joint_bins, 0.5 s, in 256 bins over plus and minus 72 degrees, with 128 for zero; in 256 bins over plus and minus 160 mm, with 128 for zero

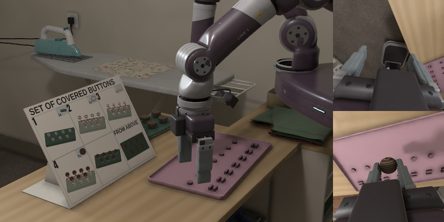R joints 33 26 44 105 6 5 11, 306 -343 897, 0 1 -100, -76 -65 -1, 38. L joints 0 30 34 63 0 53 0, 536 191 1039, 0 0 -100, 0 -100 0, 94. Torso joints 802. Base. Camera 910 1104 1503, -31 -89 -33, -95 33 0

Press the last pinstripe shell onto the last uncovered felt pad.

151 146 113 98 124 156 113 74 128 128 128 128 128 128 128 255 128 128 128 128
